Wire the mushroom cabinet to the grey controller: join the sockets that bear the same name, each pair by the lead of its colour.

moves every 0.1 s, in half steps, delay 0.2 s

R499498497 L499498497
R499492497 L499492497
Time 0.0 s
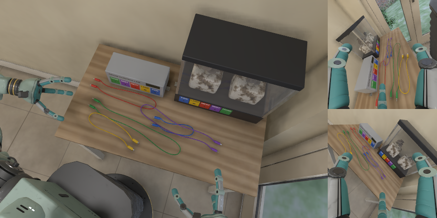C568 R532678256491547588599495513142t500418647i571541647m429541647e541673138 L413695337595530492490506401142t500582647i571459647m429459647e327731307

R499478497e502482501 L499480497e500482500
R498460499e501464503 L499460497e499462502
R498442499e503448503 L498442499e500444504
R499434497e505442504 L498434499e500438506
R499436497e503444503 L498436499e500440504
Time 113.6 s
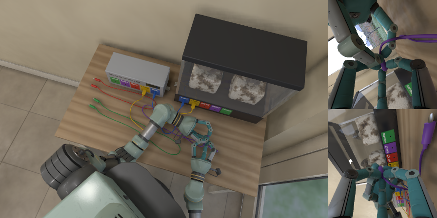C568 R554752311528497596434572521006t500489633i509506634m490506634e536748184 L557750314588518457484598507013t500518632i511494631m489493631e461746286

Rt500512492i485491487m515491487 Lt500505500m494497501
Lt500502501
Lt500499500i503498501
Lt500499500i503499501
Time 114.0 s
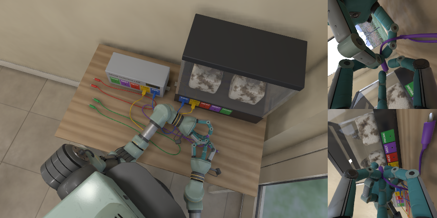C568 R554752311528497596434572521006t500489633i509506634m490506634e536748184 L558750314588517457484598507026t500523632i517490631m483490632e461746286

Lt500499500
Li503499501
L492496505
L479494516i502500501
L466490528
L459488534i499501500
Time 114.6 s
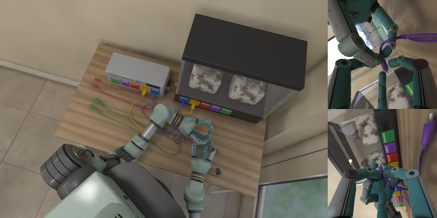C568 R554752311528497596434572521006t500489633i509506634m490506634e536748184 L556750316588518457484598507028t500522632i521488633m482490632e460746286

L465490530
L478492518
Li499500500
hold
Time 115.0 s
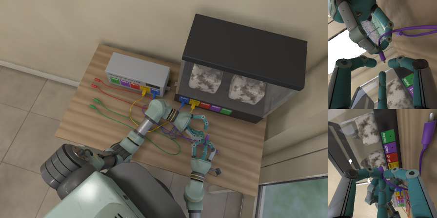C568 R553752311528497596434572521006t500489633i509506634m490506634e536748184 L551749320588518457484598507028t500522632i520489633m482490632e456746291

hold
R504502508495500492500 L481494506504500500500
R509506521488498481500 L465490514511498500500
R519512541479496466500 L456490515530496499500e474506495
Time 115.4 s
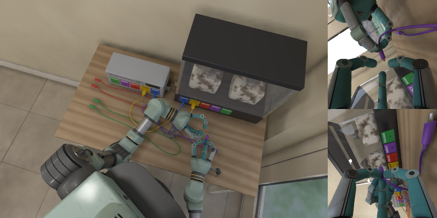C568 R554752312528498596435573520006t500489633i509506634m490506634e537748185 L550748321588518457484598508027t500522632i519489633m482490632e456747291

R526516557469494452500 L462488511551494496500
R535522573457494439500 L464490504577490493500
R542528582450494430500 L465488502595488493500e474516443
R543530585450494430500 L461488502609486494500e455518438
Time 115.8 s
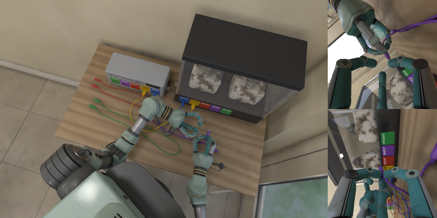C568 R558756322526508596457590504006t500489633i509506634m490506634e549743193 L543747323591527468485592537027t500522632i519489633m482490632e451748288

R538528581456492436500 L459488502615486496500e443516440
R528524573468494454500 L459488502619492502500
R524520562479496471500 L457486501617496512500e445508458
R516518553 L459486502617498523500e456504464
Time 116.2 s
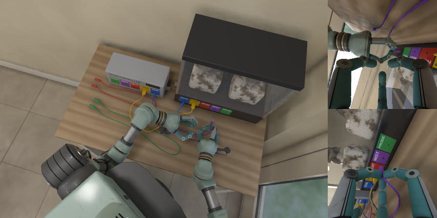C568 R564761334527521594488598482006t500489633i509506634m490506634e562733211 L538747325592537492483558579027t500522632i519489633m482490632e443751278

R514514544 L461486502617500531500e464504461
R507508528 L461488502614500537500e477502453
L460488504612502542500e472500460
R501498503 L460488504607504551500
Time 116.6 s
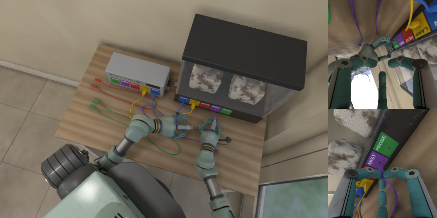C568 R567764342528523593494597478006t500489633i509506634m490506634e561731220 L531745326586546521479494598027t500522632i519489633m482489632e436751271

L462488505602506560500
L463488503594506568500e497500497
L464490504589506570500
L468490505577504563500e499500502
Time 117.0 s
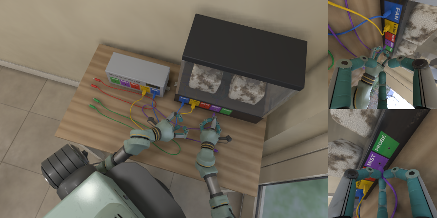C568 R567764342528523593493597478006t500489633i509506634m490506634e561731220 L525744328572551548494436576027t500522632i519489633m482489632e432751268

L473492505565504554500
L478494502549502540500
L485496501534502528500
L489498500520500516500
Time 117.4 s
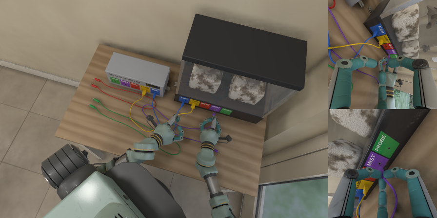C568 R567764342528523593493597478006t500489633i509506634m490506634e561731220 L520743329556549567522413545027t500522632i519489633m482489632e431751268

L496498500
hold
hold
hold
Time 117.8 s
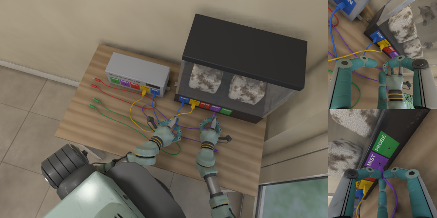C568 R567764342528523593493597478006t500489633i509506634m490506634e561731220 L518742329553547571528412537027t500522632i519489633m482489632e430751269

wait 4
R501496509
R504496518498502499500
R506496524
R507498522
R506502519500500500500
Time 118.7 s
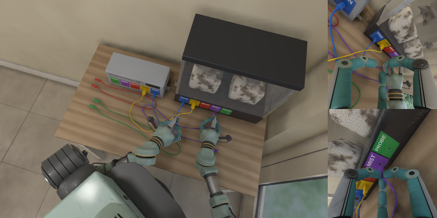C568 R568764345528524593493597477006t500489633i509506634m490506634e560730223 L519742329553547571528412538027t500522632i519489633m482489632e430751269

R504500517
R502500511
Rt500513491i483489485m517489485
Rt500515489i481488482m519489483
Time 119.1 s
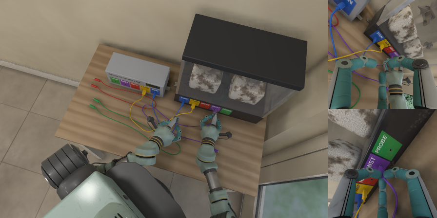C568 R568765347528524593493597477006t500489633i509506634m490506634e559730226 L518742329553547571528412538027t500522632i519489633m482489632e430751269

Rt500516488i480488480m520488480
hold
hold
hold
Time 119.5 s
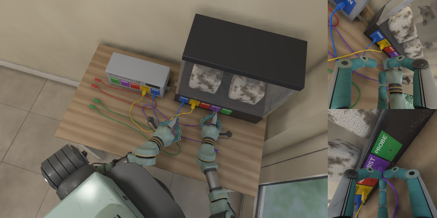C568 R569765347528524593493597477006t500490633i509506634m491507634e559730226 L519743329553547571528412538027t500522632i519489633m482489632e430751269

R503494510
R504494517
R505492521
R505488526 L498498499
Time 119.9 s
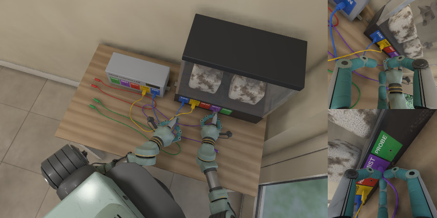C568 R569765348528524593493597477006t500490632i509507634m491508634e559729227 L519742329553547571528412538027t500522632i519489633m482489632e430751269

R505486521
R504484518
R504484517
hold
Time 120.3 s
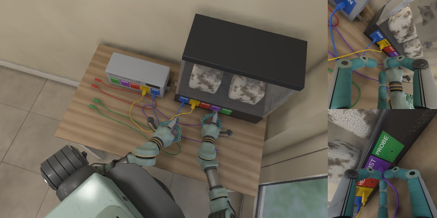C568 R569764349528525593493597476007t500491632i509507633m490508633e559729228 L518742329553547571528412537027t500522632i519489633m482489632e430751269

hold
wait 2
R503490510
R501494503
R499496497
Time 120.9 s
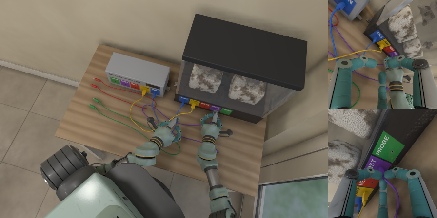C568 R569764349528525593493597476007t500491632i509507633m490509633e559728228 L519742329553547571528412538027t500522632i519489633m482489632e430751269

R498500493
R496500492
hold
Rt500511492i483489486m516488486
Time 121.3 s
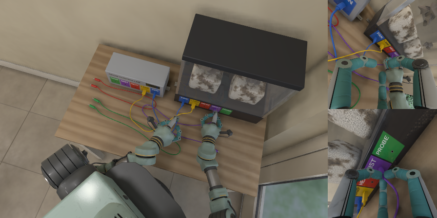C568 R569764349528524593493597477006t500491632i509507634m490508634e559729227 L518743330553547571528412538027t500522632i519489633m482489632e430751269

Ri483489485m517488485
Rt500513490i481488482m519487483
Rt500515489i479487480m520486481
Le501500515
Rm521486480 Le493498540
Rt500515488 Le486496565
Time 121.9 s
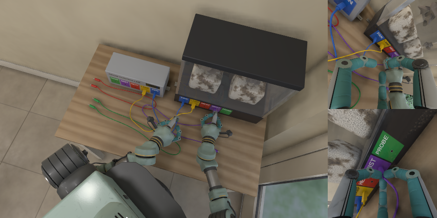C568 R569765349528524593493597477006t500490633i509506635m490507634e559729227 L518742329553547571528412538027t500522632i519489633m482489632e430751269

Le483492579
Rt500514489i480488481m520487481 L504498495e490492571
Rt500505493i490493488m510492488 L511498487
Rt500493498i503501496m497500496 L523496474
